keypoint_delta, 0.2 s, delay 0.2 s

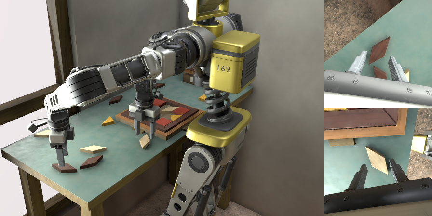R -60 741 1259, 0 100 0, 88 0 -47, 54. L -333 732 1077, 0 100 0, -7 0 100, 54. Base. Camera 782, 0 45 89, 100 -1 0

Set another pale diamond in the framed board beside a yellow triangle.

R500518499 L500500500 B500500500
